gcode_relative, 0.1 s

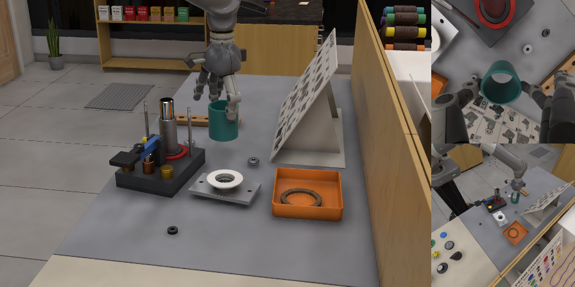R 658 381 128, 0 1 -100, -50 86 1, 74, tips 0 -53 176, 30 109 170, 0 43 176, -30 107 170. Base. Camera 812 -893 625, -12 90 -42, 99 13 -2

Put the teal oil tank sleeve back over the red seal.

G91 G1 X-6.3 Y-4.8 Z19.9 A0.0 B0.0 C0.0 S59.0
M100 (thumb) 0.0 -1.0 0.5
M100 (index) 0.0 1.1 -0.8
M100 (middle) 0.0 1.0 0.5
M100 (ring) 0.0 -2.4 1.0
